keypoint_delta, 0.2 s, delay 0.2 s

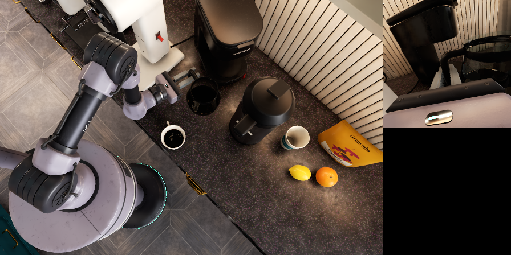R 12 946 464, 80 17 57, 57 3 -82, 16. Camera 1083, 0 97 25, 100 0 0

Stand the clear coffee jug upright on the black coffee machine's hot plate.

R539519508454503534444502570
